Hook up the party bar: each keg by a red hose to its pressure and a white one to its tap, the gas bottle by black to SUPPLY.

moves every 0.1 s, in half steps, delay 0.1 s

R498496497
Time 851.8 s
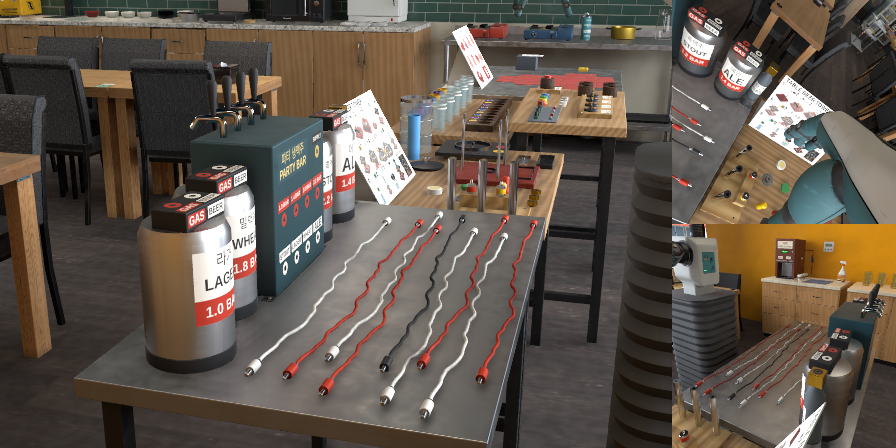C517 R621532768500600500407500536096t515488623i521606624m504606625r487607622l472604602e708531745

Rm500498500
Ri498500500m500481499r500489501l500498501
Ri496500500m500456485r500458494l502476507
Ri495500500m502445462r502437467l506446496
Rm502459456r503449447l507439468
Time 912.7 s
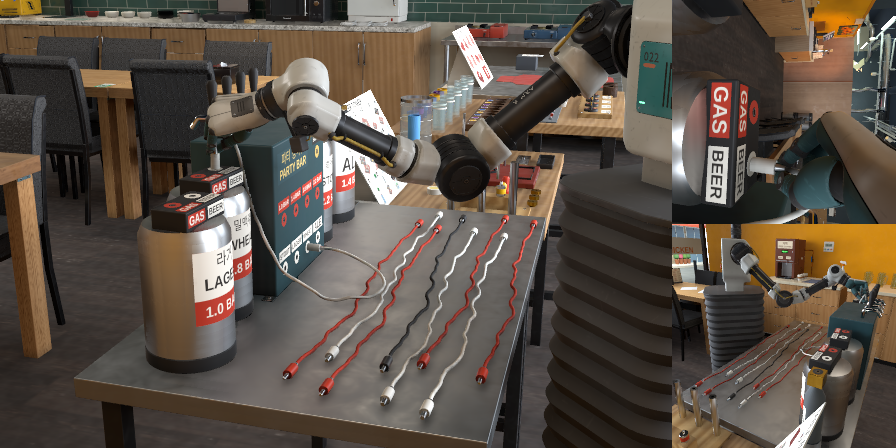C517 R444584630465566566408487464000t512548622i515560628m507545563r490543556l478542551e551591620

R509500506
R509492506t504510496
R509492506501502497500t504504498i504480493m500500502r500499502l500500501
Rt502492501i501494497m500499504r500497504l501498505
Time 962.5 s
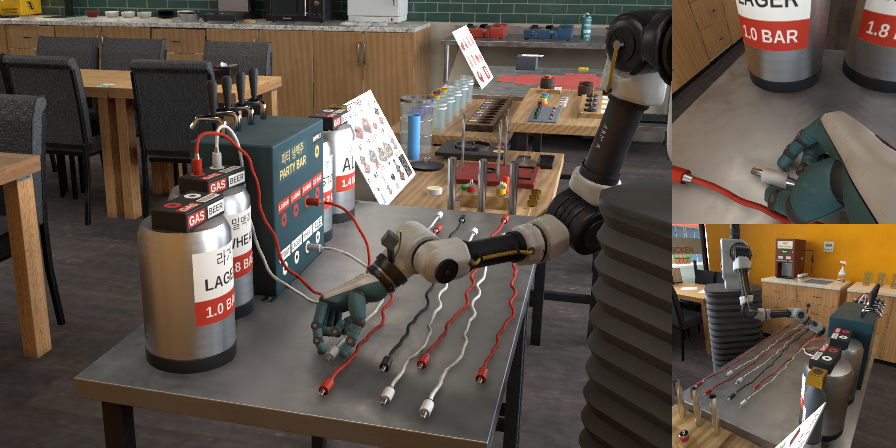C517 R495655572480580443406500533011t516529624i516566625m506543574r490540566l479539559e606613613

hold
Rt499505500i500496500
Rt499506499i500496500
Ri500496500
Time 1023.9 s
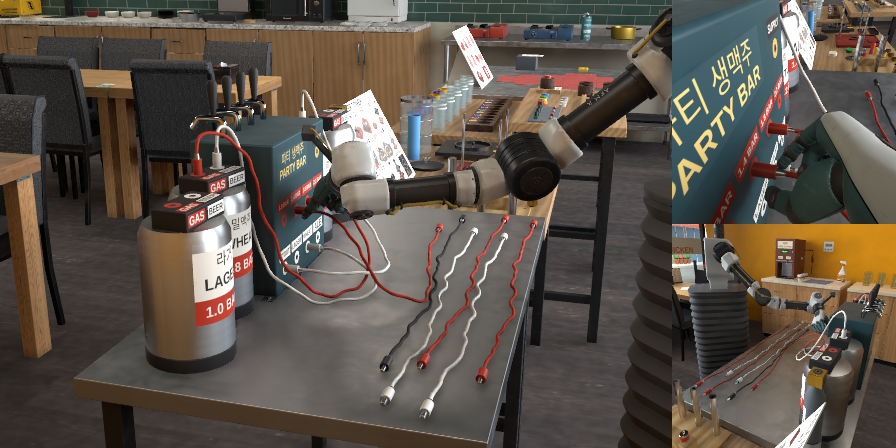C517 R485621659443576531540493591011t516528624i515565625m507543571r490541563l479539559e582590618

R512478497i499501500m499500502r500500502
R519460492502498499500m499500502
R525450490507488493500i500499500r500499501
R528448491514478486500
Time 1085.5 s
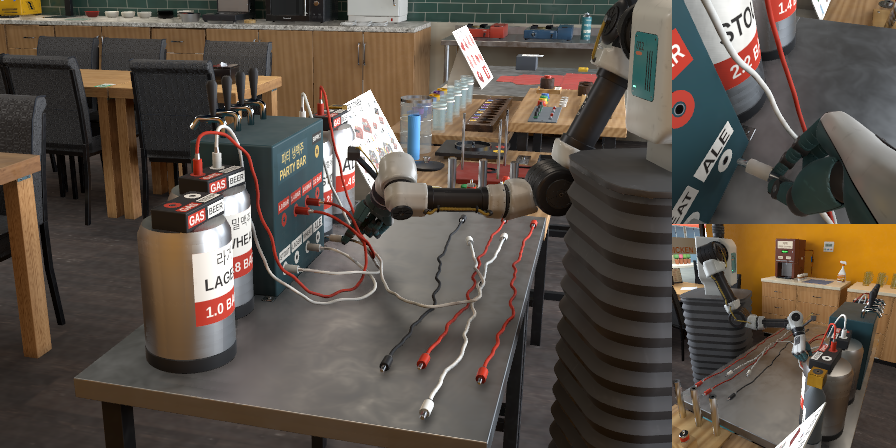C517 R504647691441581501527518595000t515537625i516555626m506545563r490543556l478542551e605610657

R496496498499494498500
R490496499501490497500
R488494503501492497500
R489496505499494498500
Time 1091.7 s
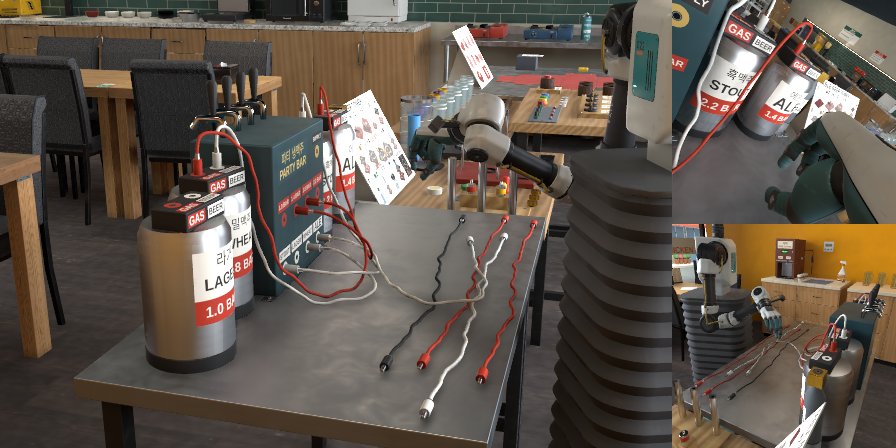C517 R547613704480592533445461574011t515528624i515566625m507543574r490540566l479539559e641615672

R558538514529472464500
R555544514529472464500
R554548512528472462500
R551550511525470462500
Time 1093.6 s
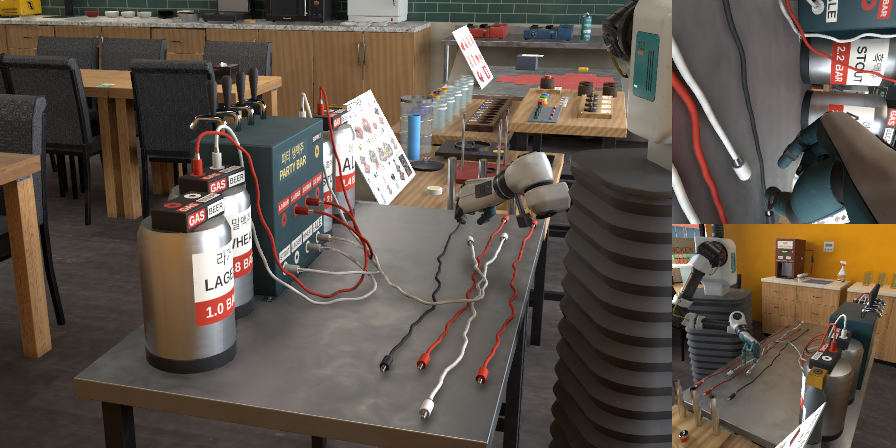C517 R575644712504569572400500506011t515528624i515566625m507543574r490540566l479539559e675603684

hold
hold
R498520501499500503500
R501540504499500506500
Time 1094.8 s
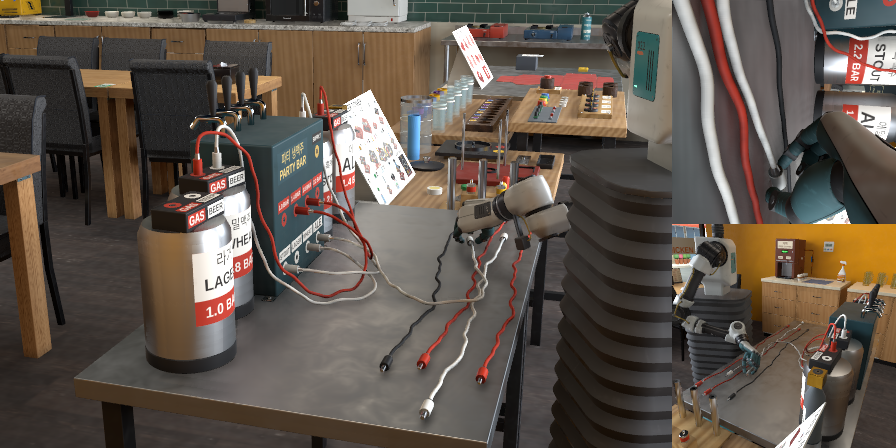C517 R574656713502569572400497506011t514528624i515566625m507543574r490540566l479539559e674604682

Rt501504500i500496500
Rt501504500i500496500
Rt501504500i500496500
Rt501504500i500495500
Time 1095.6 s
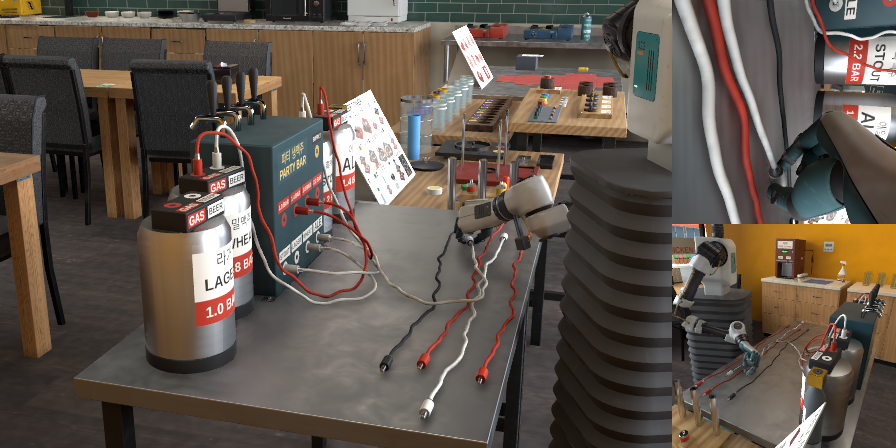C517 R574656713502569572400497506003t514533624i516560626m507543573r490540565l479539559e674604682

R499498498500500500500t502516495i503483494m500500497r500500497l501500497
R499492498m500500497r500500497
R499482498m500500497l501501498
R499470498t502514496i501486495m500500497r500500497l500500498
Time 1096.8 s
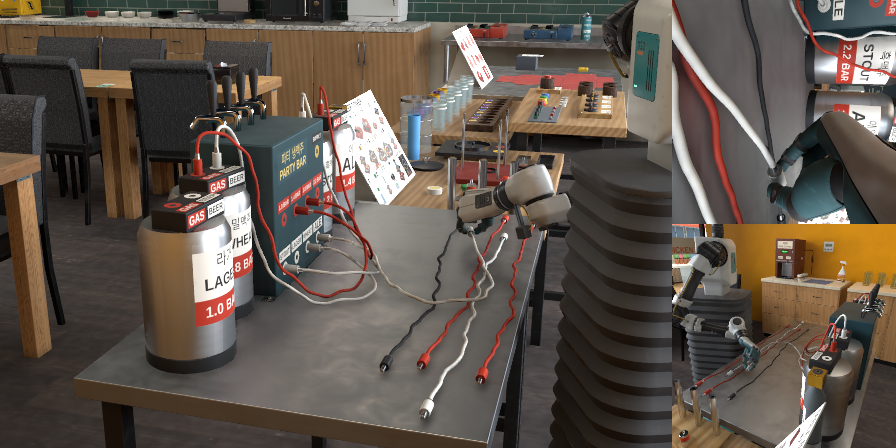C517 R574649713502569572400497506004t515533624i516560626m507545564r490541557l478541552e675603685

R475434527516512516500
R460418544524518525500r500501499
R450414558528520531500
R443418565527522533500t501511497
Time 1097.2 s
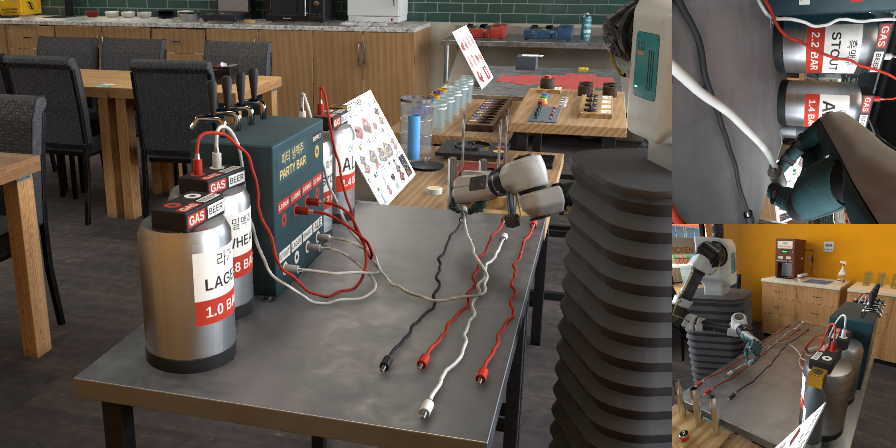C517 R568634721500560580403481514004t514533624i516559625m507545563r490542556l478542551e668603692

R438420568522520536500t502513496i502489496
R434422571517520539500t502514496i502487496
R433426572508520540500t502516495i502485495
R428426572502518542500t503518494i503484494
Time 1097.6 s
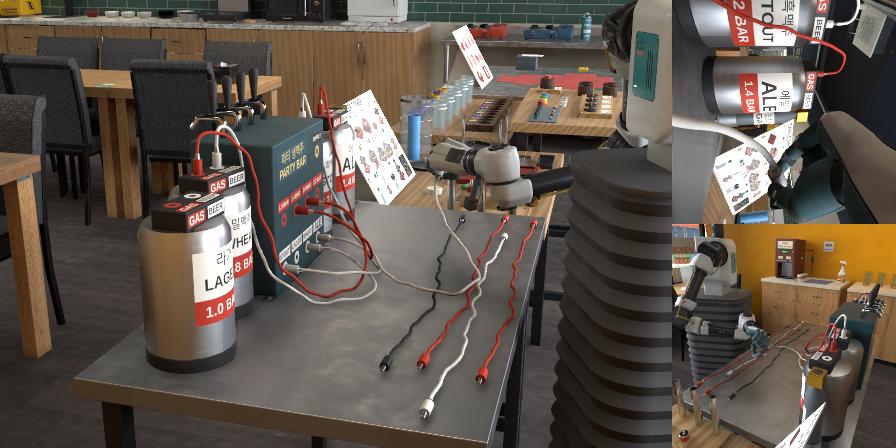C517 R555618737498548588415453524004t514533624i516559625m507545563r490543556l478542551e653601704

R428428572495516542500t503520493i503482493
R431428573487514545500
R431426573481512547500
R432428570475510546500
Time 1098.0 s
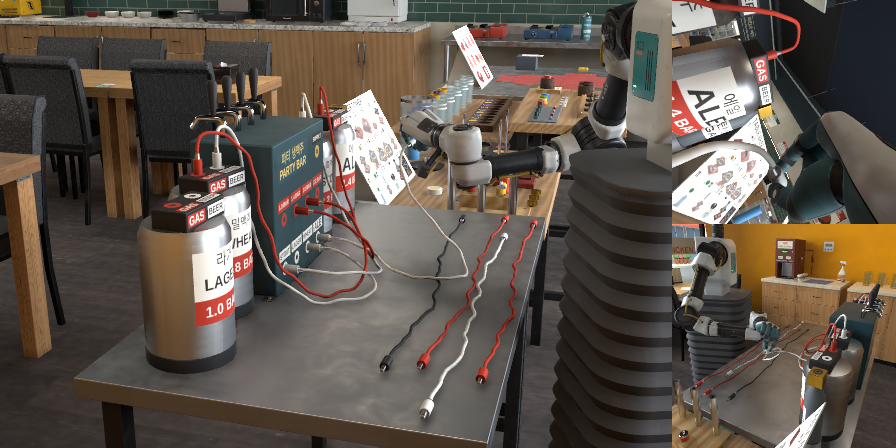C517 R539603753492552585438431537003t514533624i516558625m507545563r490543556l478542551e636595713

R434430566470508545500
R438434561466506542500
R441438559461504538500
R443444555459502535500
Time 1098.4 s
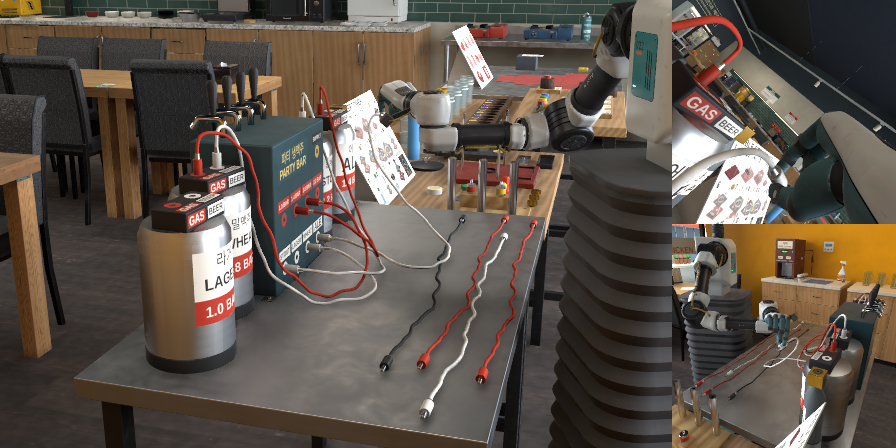C517 R525589768478566572465426557003t513533624i516558625m507545563r490543556l478542551e623587719

R447450550456498535500
R450458548455496533500
R455466545452494530500
R459474540452490525500
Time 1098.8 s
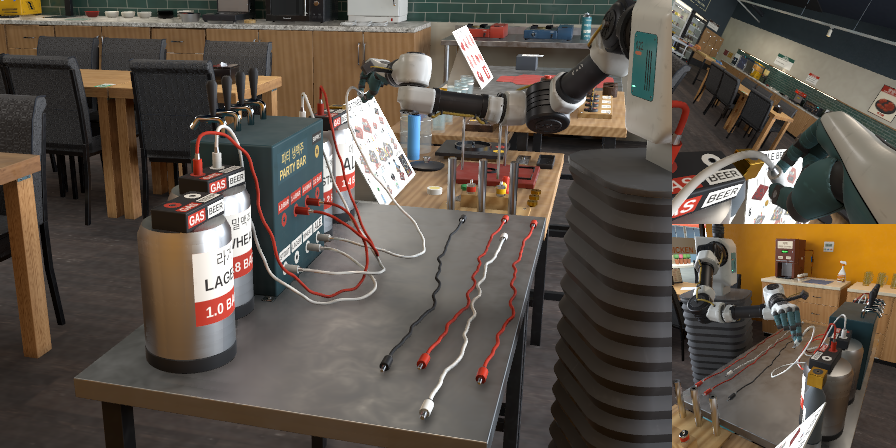C517 R513580779460578547481442579003t513533624i516558625m507545563r490543556l478542551e613578723

R462482533451488524500
R466490528451486524500
R471496525452484525500
R475500520455484526500
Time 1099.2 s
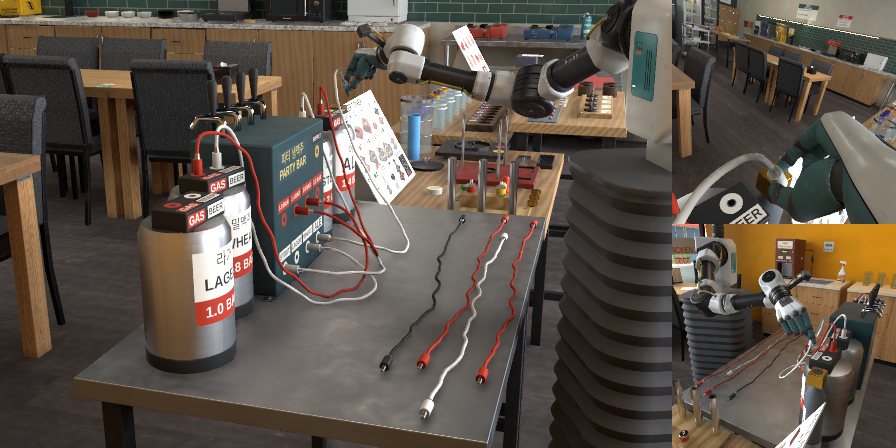C517 R504577786443581514481471594003t513533624i516558625m507545563r490543556l478542551e608570726

R480502516457486526500
R484506508462488526500
R489504505473492521500
R495502503483496514500t505520493
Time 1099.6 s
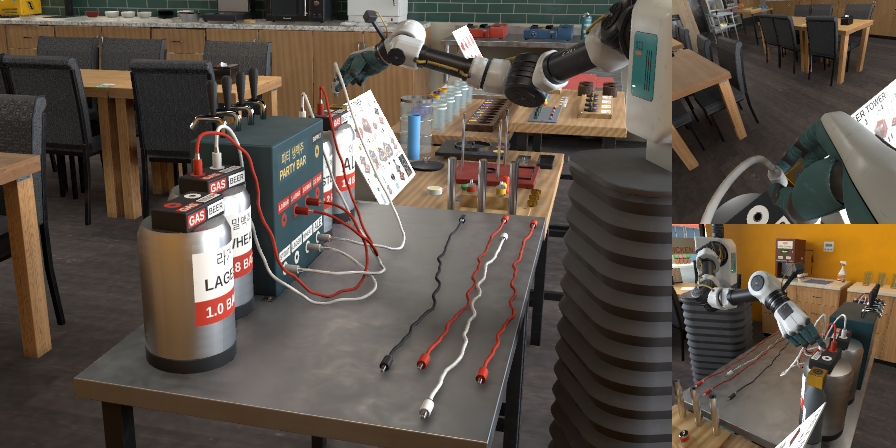C517 R499578788429568485475496597003t513533624i516558625m507545563r490543556l478542551e606566727

R499498498490498507500
Rt505517495i502485495
Rt504511497i501491497
R505496497t504509498i501493498
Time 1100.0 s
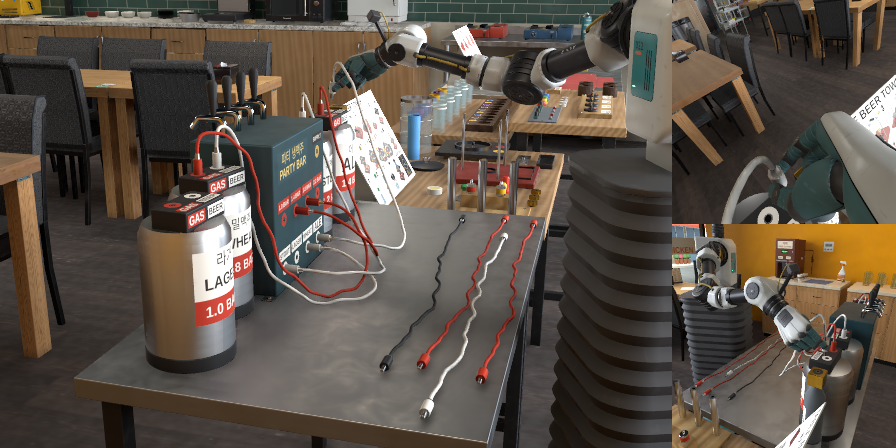C517 R498578789426564480474501597003t514534624i516559626m507545563r490543556l478542551e605565727

Ri501492497
hold
hold
hold
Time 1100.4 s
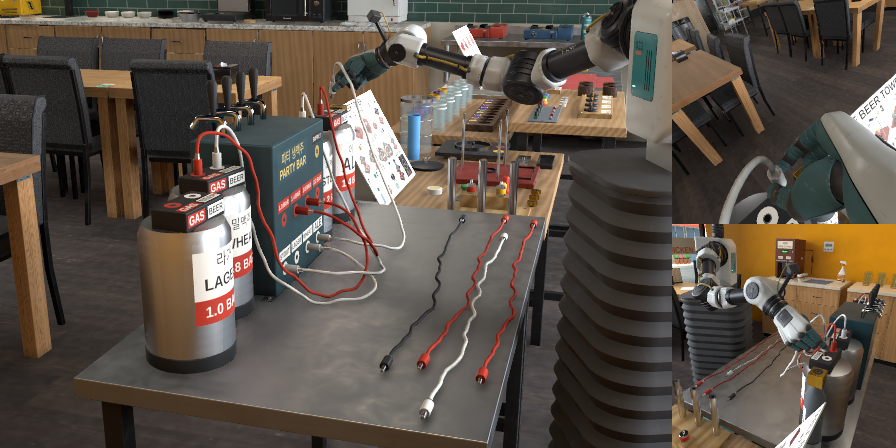C517 R498578789426564480474500597004t514533625i516559625m507545563r490543556l478542551e606565727

hold
R497500478498500494500
R489504462495500489500
R487508458494500487500
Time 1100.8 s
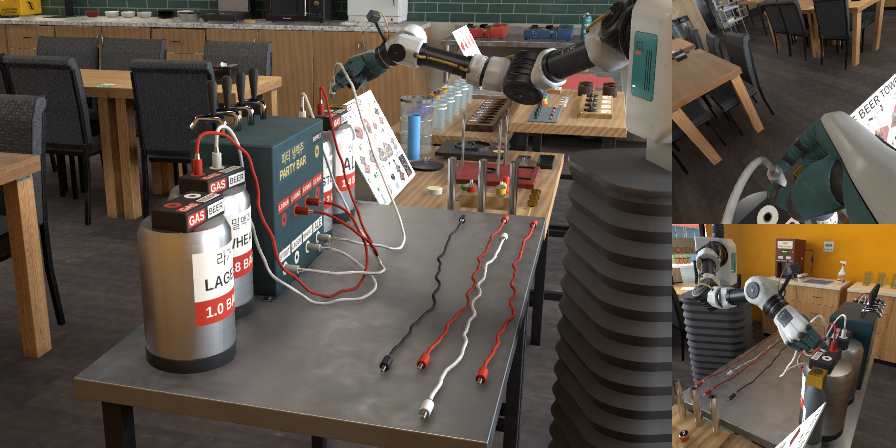C517 R497579786428566479474502597004t515533625i516559625m507545563r490543556l478542551e604566726

R488512465494500487500
R495514479496500491500
R502516492
R506512498
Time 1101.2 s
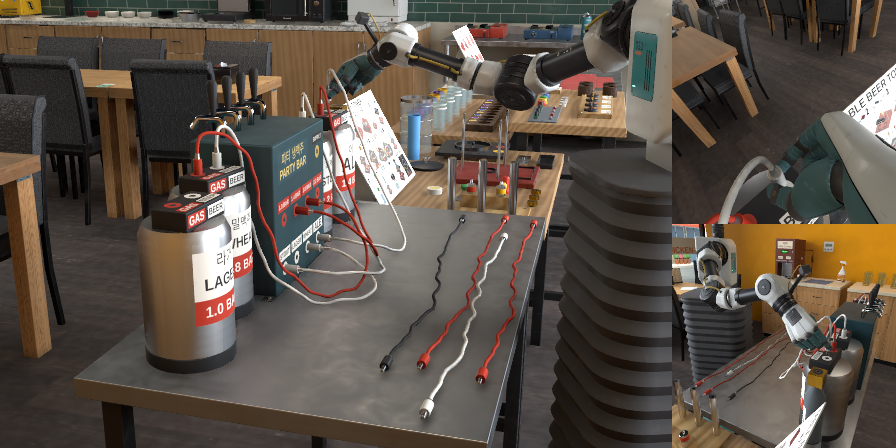C517 R495583781433571477475508596004t515533625i516559625m507545563r490543556l478542551e600568723

R506508498
R503504498
R502502496
hold
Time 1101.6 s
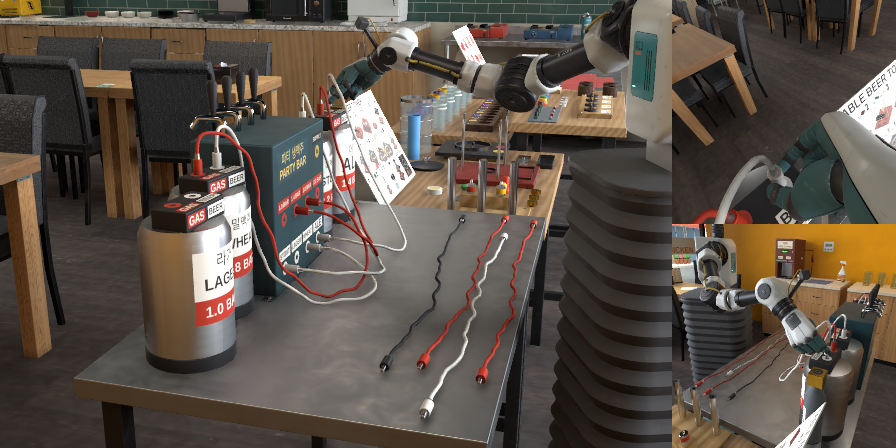C517 R495585781433570477475508596004t515533625i516559625m507545563r490543556l478542551e600569723

hold
R503498498
Rt501510497i501493498
Rt501512497i501492498
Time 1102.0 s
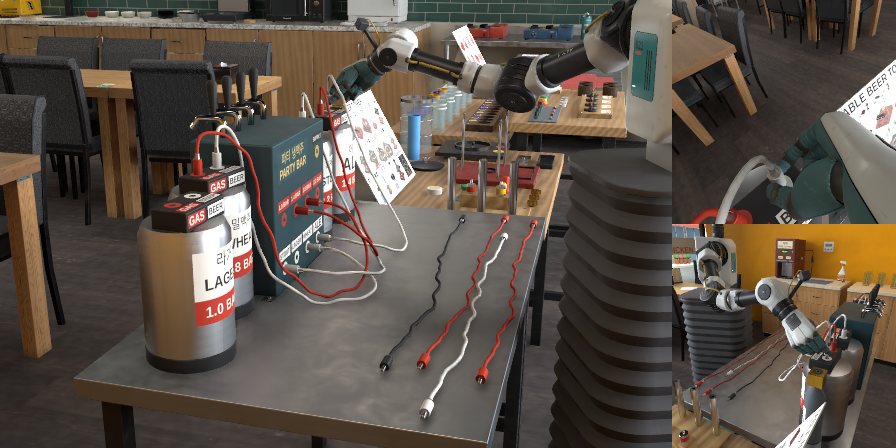C517 R495585781433571477475508596004t515533625i516559625m507545563r490543556l478542551e600569723

Rt502514495i502489496
Rt502516495i502487496
Rt502517494i502485494
R502498496t501511497i501491497
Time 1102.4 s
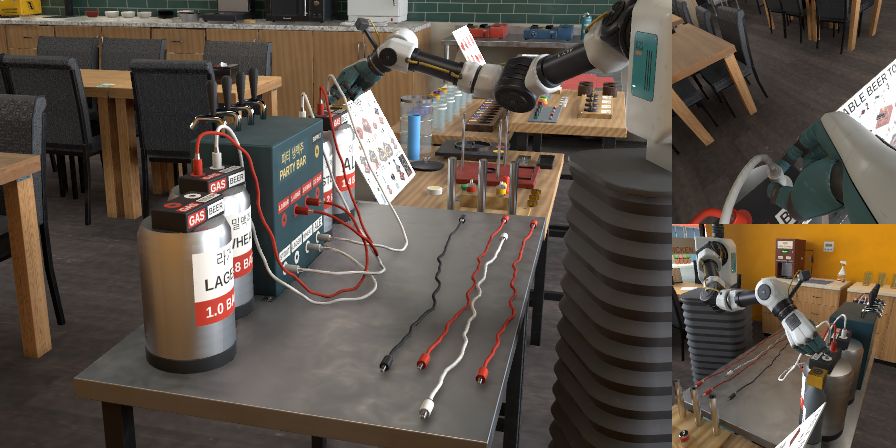C517 R495585781433571477475508596003t515534624i516559625m507545563r490543556l478542551e600569723

Rt502513496i502489496
R502500496t502511496i502491497
Rt502513496i502489497
R503504498501500502500t502515495i502487496
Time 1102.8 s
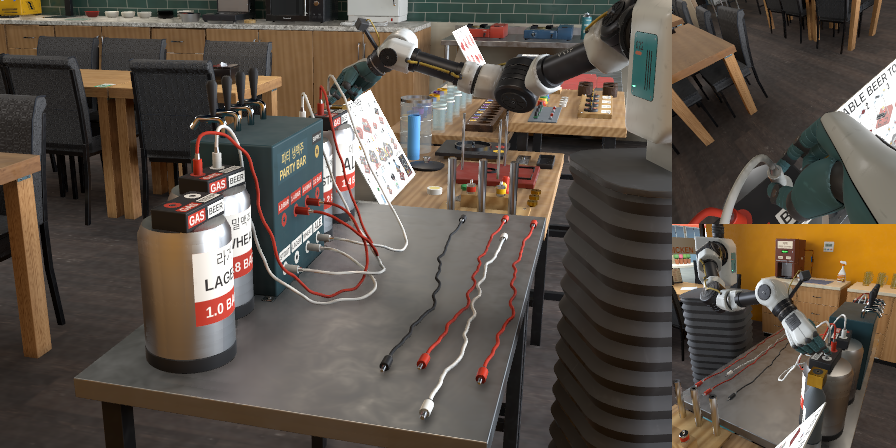C517 R495586781433570477475508596003t515533624i516559625m507545563r490543556l478542551e601569723

R503506498t502517495i502485495
R502508496503500501500t502519493i502483493
R502510496t502520493i502482493
R502514496502500499500
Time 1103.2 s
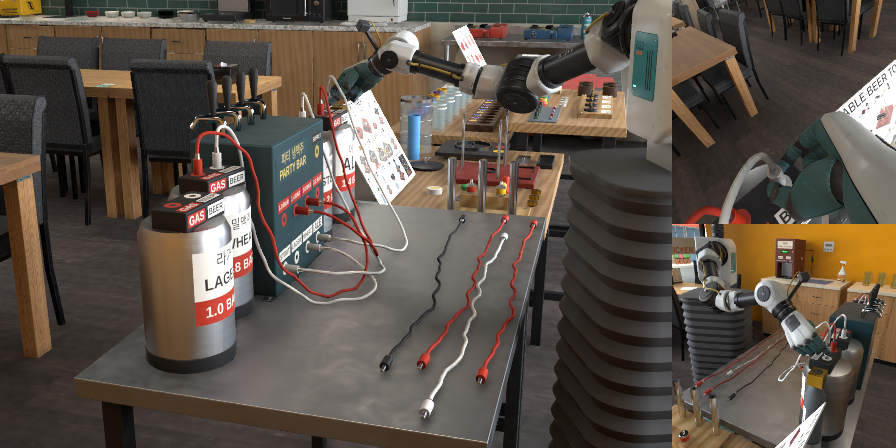C517 R496587781432570478474506597003t515534624i516559625m507545563r490543556l478542551e602570723

R502514496503500501500
hold
hold
R501502497496500498500
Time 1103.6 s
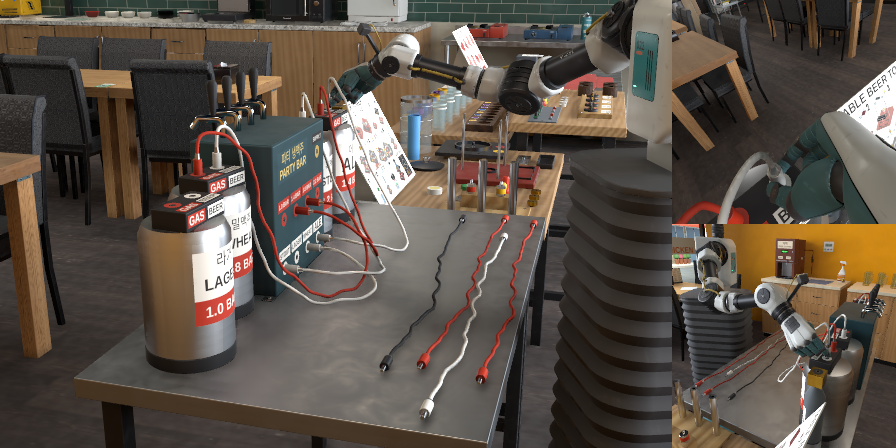C517 R496587781431570479474504597003t516534624i516559625m507545563r490543556l478542551e602570723

R501494497495500496500
R501494497495500496500
hold
Rt501518494i503484494
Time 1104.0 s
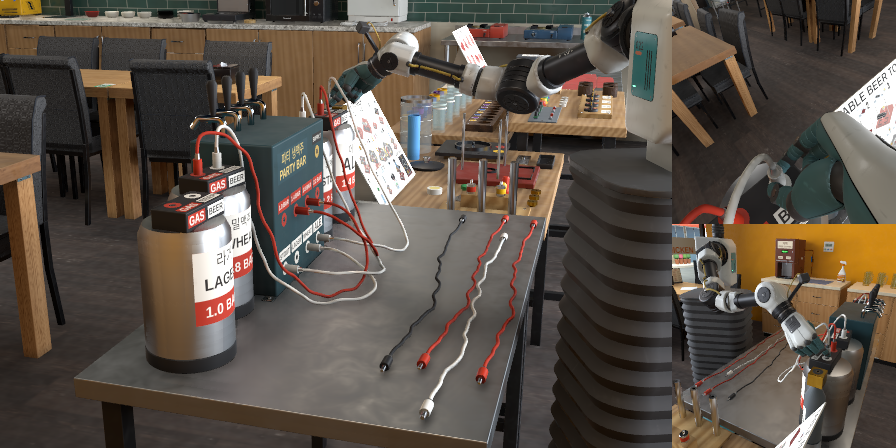C517 R496587781433570477474507596003t515534624i516559625m507545563r490543556l478542551e601569723

Rt501520493i503483493
Rt501513496i502489496
Rt501504499i501496499
R503496498501500502500t501499500i500501500
R502484496506500501500t500497500i499503500
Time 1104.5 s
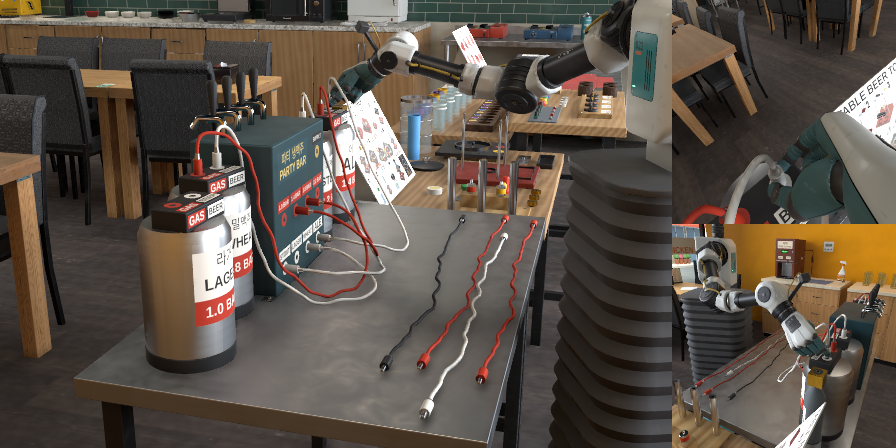C517 R496587781433570477474507596004t514533624i516560625m507545563r490543556l478542551e601569723

R501472494509500503500t500497500
R501464494512500504500
R501468494511500502500i500501500m500500502r500499502l500499501
R502478496i500501500m500500504r500499504l500498504
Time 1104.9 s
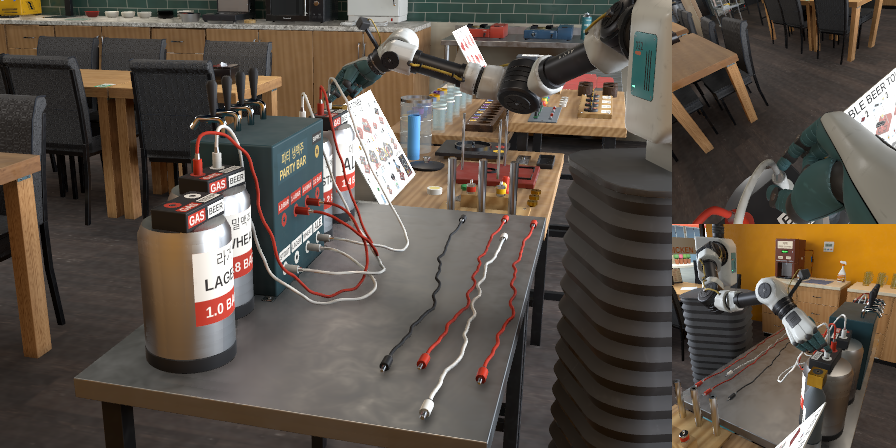C517 R495582780432571482474500597008t514530624i515562625m507545563r490543556l478542551e603569723

R502490499501500502500i500501500m500499504l500499503
Rm499499507r500499506l501499505
Rm499500505
Rm500501504r500499505l500500503
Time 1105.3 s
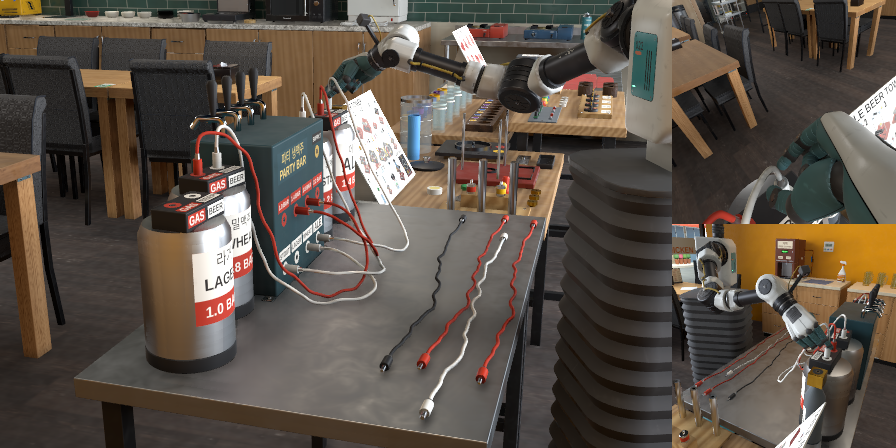C517 R495581781431570483474498597009t514530624i515564625m506543569r490541562l478540556e603569724

Rm500500502r500500502l500500502
R505496497m500500502r500500502
R508494497m500500502
R508494497m500500502l500500501
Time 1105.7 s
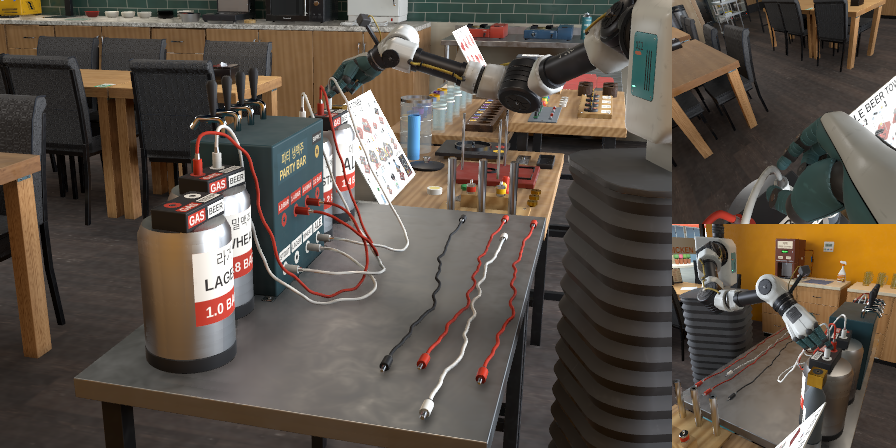C517 R495581781431570483474498597009t514530624i515564625m506544572r490540565l478540558e603569724

hold
hold
hold
R501498497
R499500498t500505500i500495500
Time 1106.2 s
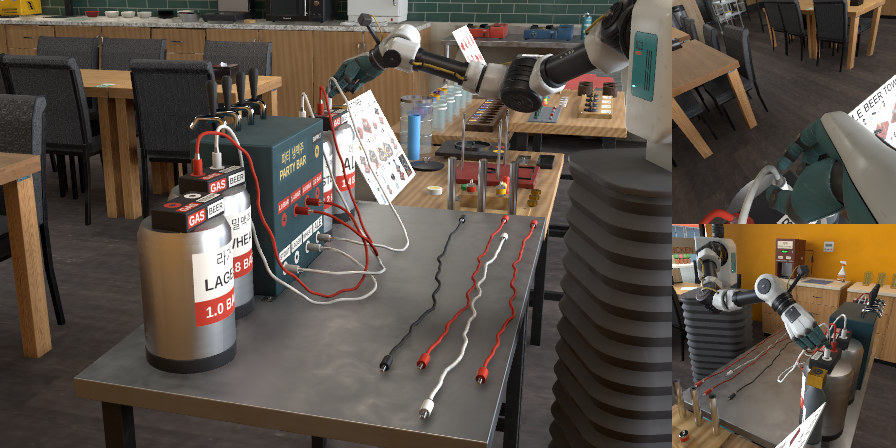C517 R496581781431570483474498597009t514530624i515564625m506543574r490540566l478540559e604569724

hold
Rt500505500i500495500
Rt501505500i501495500
Ri501495500
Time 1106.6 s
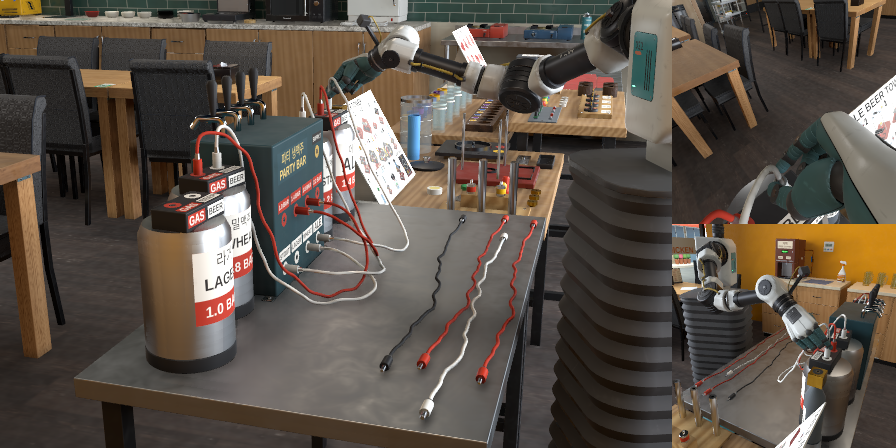C517 R495581781431570483474498597001t515535624i516559626m506543574r490540566l478540559e603569724

Rt501500500i500495500
Rt500499500i500495500
R502496496t500507498i501494498
Rt501512497i502491496m500500497r500500497l501500498
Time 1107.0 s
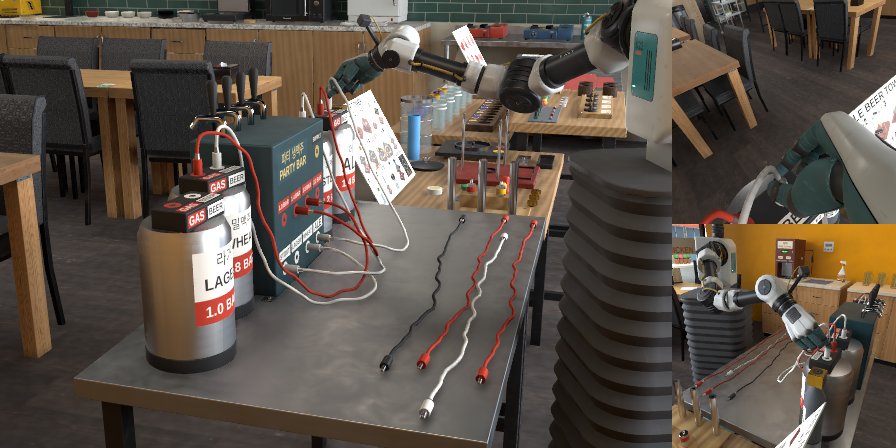C517 R495581781431570483474498597000t515534625i516554626m506543574r490540566l478540559e603569724

hold
Rt501511497m500500497r500500497l501500497
R502496499i501490497m500500497r500500497
R501498497t500511497m500500497l500500498
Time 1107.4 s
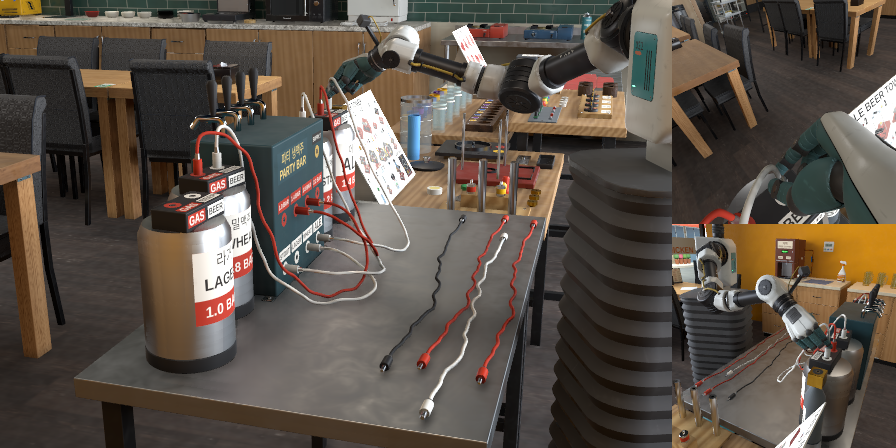C517 R495581781431570483474498597000t515537625i517555626m506544571r490540563l479540557e603569723

Rm500500497r500500497l500500498
R502500496i502489496m500500497r500500497l500501498
R502508496t501513496i502488496m500500497l500501498
R503518498t501514495i502486495m500500497r500501497l500501498
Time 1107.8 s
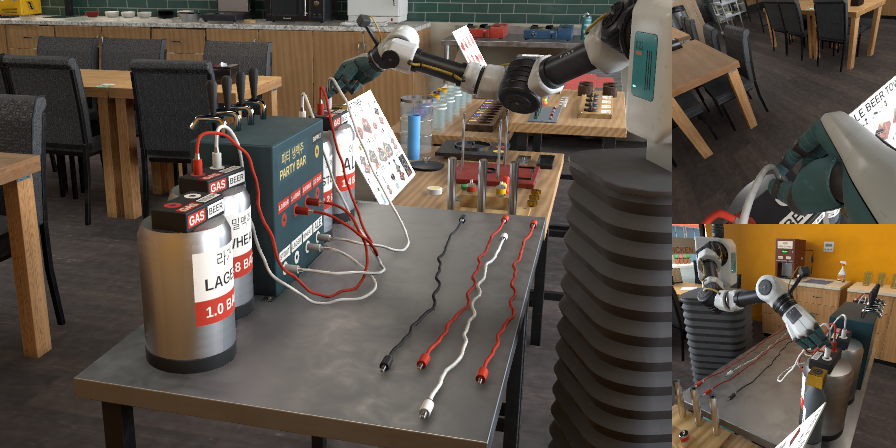C517 R495581780431570483474498597000t515537625i516555626m506544567r491540559l479540554e603570723

R503526498t501515494i502485494m500500497l500501498
R502532499t501517494i503483493m500501498l500501498
R499538498t501519493i504482492m500501498r499501499
R499542498
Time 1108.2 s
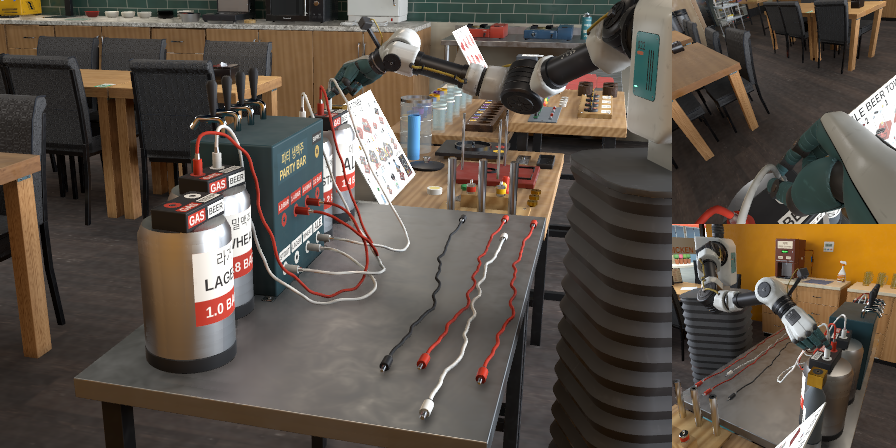C517 R495583781430569483474497597000t517537625i517554626m507544564r491541557l478542552e603570723

Ri500482492r499501499
R499526498i492487494r500502499
hold
Ri496483493
